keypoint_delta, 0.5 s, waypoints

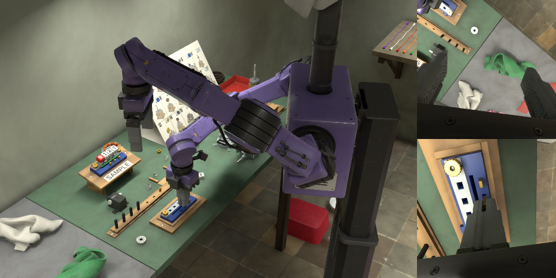R -91 1038 1209, 0 100 0, 82 0 -57, 3. L -173 677 1039, 0 100 0, -15 0 -99, 94. Base. Camera 1916, -1 55 83, 100 1 0

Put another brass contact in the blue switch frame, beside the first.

R499507501503499497495499502 L500500500 B500500500
